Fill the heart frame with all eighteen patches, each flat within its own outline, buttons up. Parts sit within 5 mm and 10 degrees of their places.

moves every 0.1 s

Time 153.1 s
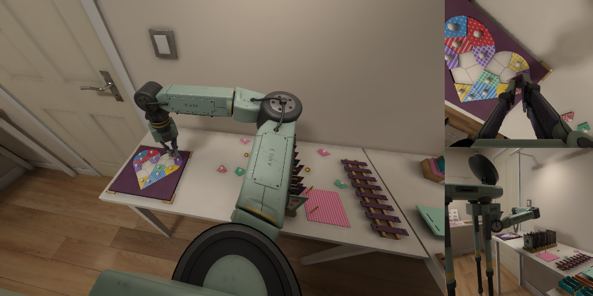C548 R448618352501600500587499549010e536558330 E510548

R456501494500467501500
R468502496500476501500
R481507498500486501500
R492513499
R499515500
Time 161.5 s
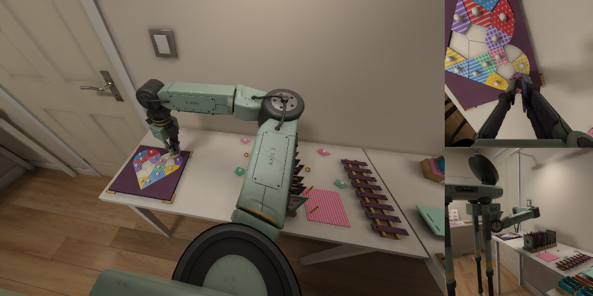C548 R447617354501600500556500583009e536556330 E510548

R463500509501540501500
R469501507500532501500
R478504506500523500500
R488510504501513500500
R496517501
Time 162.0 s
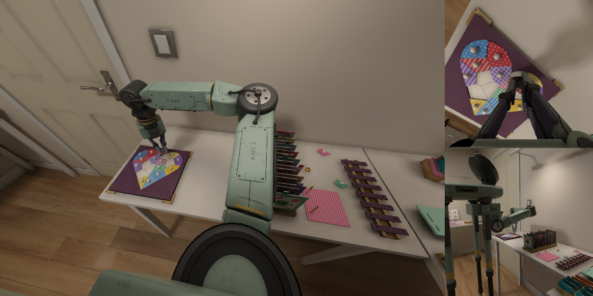C548 R435620357501600500586499551009e522554334 E510548

R500516500
R501511500
hold
hold
R500500500
hold
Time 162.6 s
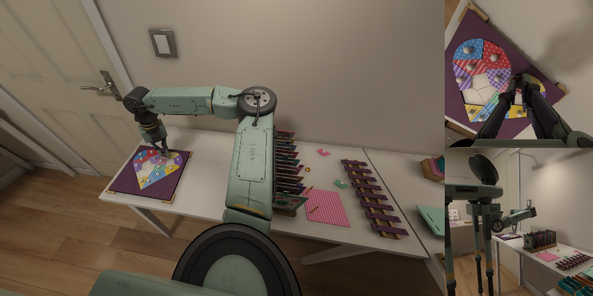C548 R435624357500600501586499551009e522557334 E510548

R500500500500500502500
R502500500501500509500
R504500500501500515500
R503500499501500512500
hold
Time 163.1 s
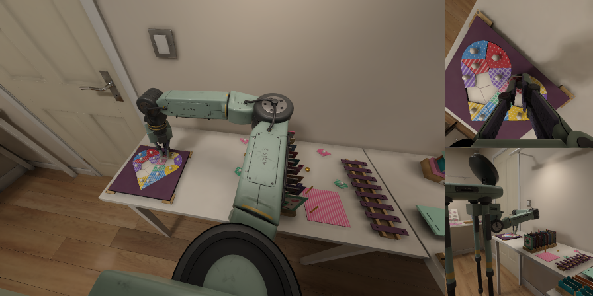C548 R436624357485599502585512551009e532560332 E510548

hold
hold
R501500500500501500500
hold
hold
hold
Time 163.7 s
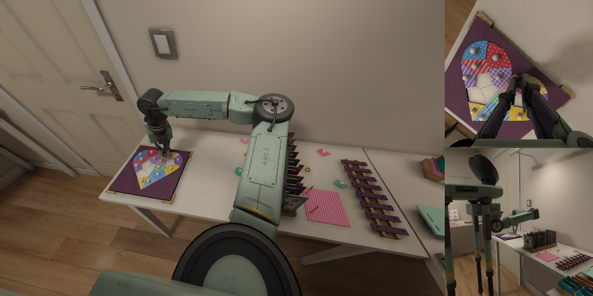C548 R436624357485599502585512550009e533560332 E510548

R498500501500499492500
R497500501500498486500
R497499500500497489500
hold
R500500500500498499500
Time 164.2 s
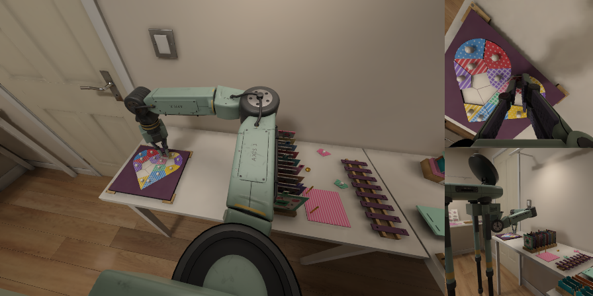C548 R435624357498600502585500553009e524556334 E510548

hold
hold
hold
hold
R500502500
R500504499500499500500
